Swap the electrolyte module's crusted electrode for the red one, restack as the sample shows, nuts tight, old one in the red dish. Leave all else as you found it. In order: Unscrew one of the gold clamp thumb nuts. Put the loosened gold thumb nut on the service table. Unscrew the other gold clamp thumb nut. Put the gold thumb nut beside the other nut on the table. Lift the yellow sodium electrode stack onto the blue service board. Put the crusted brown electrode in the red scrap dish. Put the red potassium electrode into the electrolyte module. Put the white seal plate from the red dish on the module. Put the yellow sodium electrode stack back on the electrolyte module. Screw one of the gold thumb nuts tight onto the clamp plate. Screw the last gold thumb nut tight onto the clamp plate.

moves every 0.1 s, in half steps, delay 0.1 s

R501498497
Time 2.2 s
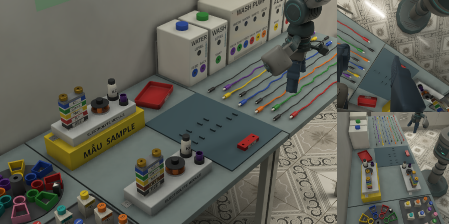C533 R584688562500600499457500410090e624556508

E503508
E512530
E526562
E540597
E552627
E560646
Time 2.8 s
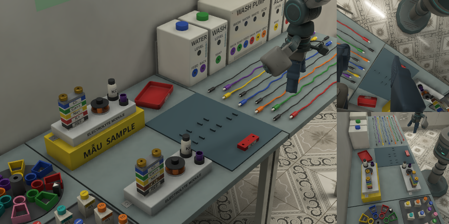C533 R584688562500600499457499410090e624556508

E564654
E562649
E554632
E542603
E527567
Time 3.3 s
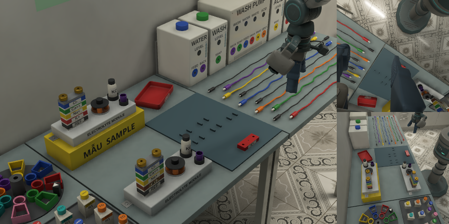C533 R584688562500600499457499410090e624556508

hold
hold
hold
hold
hold
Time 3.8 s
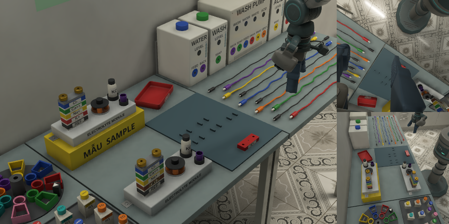C533 R584688562500600499457499410090e624556508

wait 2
B506499500
B519496500
B534492500
B547489500
B556487500
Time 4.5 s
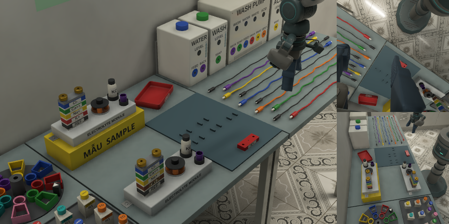C533 R579688565500600500457500410090e619556512

B560486500
B558487500
B550489500
B538491500
B522495500
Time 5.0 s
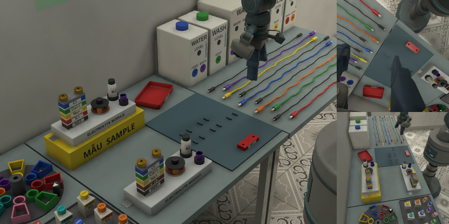C533 R556688584501600499457499410090e597556530

hold
hold
hold
hold
hold
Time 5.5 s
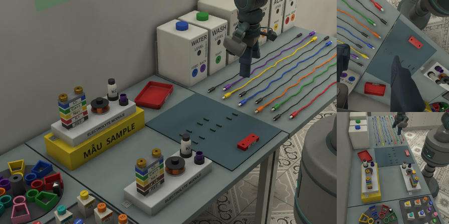C533 R553688587500600499457500410090e592556533

hold
hold
R488496479500492500460
R469496459500484500460
R445494428500472500460
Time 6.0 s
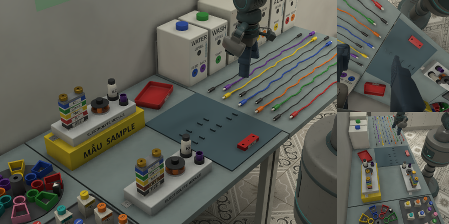C533 R551688586500600499459499409090e592556533

R429492406501464502460
R419492393501458502500
R418492390501456502500
R417492390500454500500
R414492389498454502500
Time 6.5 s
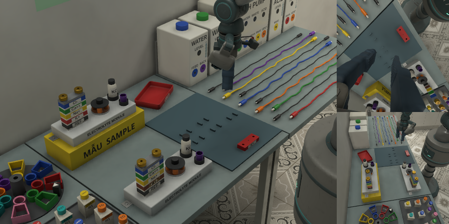C533 R534687564501600500488500401042e587554523

R414492387498456502500
R415492388498456502500
R416492389498456502500
R416492390498454502500
R415492389498454501500
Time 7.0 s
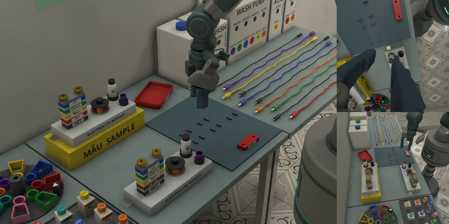C533 R513685537501600501527501404042e578556513

R415494390499456502500
R417502393499458502500
R423510400497460501500
R429524408497464501500
R438532420499470502500
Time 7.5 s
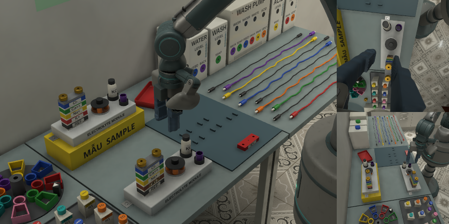C533 R492686510501600501560500420042e566561504

R456530441499478502500
R472522463499486501500
R487512484
R496504493
R499498499
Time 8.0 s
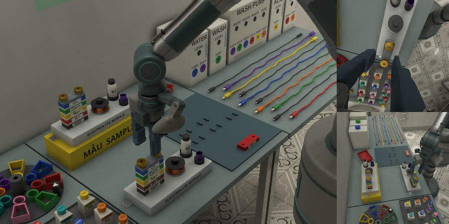C533 R482693496501600501573500432042e556568498

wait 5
R503498500
hold
hold
hold
hold
R506494503
hold
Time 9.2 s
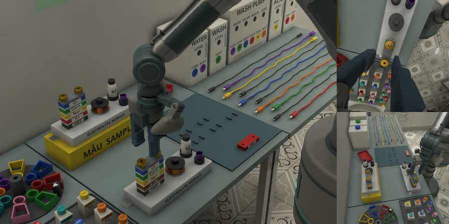C533 R481693496500600500573500432042e555568498

hold
hold
R493502493496532501492
R483504488494568503500
R474508484493598502500
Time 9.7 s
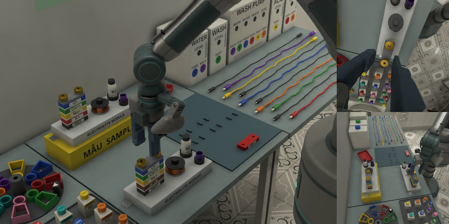C533 R481693496500600500568500427042e555568498

R472510481493608500500
R471514481492606499500
R477520485493594496500
R486522494494560498500
R498522500
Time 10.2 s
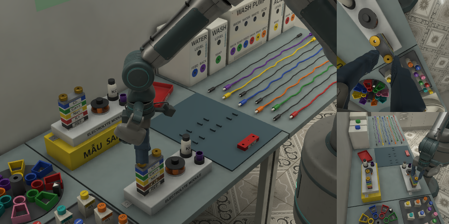C533 R474696491499600495489495401034e549572498

R503514503
R503508503
hold
hold
hold
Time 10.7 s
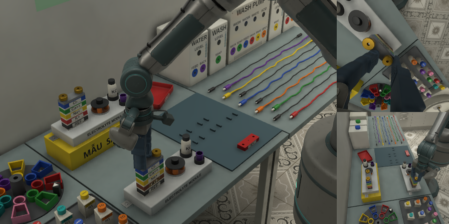C533 R473700491499600494479494403034e547574498

R504498501500500500478
hold
hold
hold
R502498501500498500500
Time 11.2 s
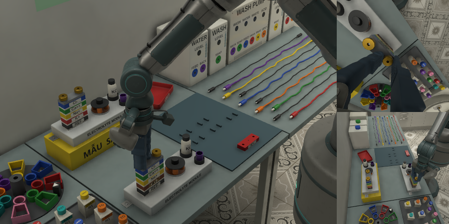C533 R473700491499600494479493403024e547574498

R504498501502484501500
R507498502502462501500
R511496504502424500500
R515496504502394500500
R516498506502376500500
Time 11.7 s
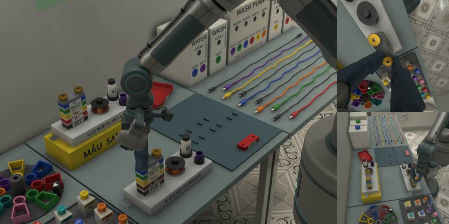C533 R474700491501600494514494401024e547574498

R517498508502380500500
R512498508503420499500
hold
hold
R506498500500500500500
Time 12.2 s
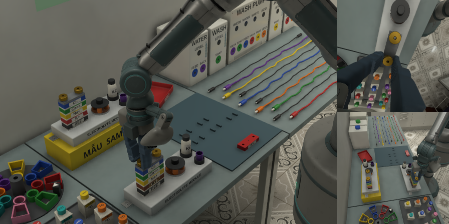C533 R476700493504600496573494432024e547575498

hold
hold
R502498496500502500510
R499498493500502500504
R494498494
R494498500
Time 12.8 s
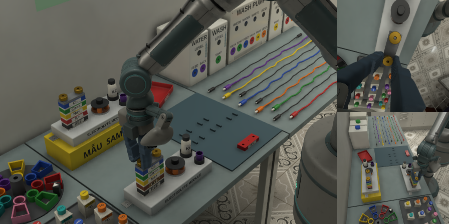C533 R476700492504600496573494432024e547575498

R510496519
R522496531
R528496523
R518496502
R493496473
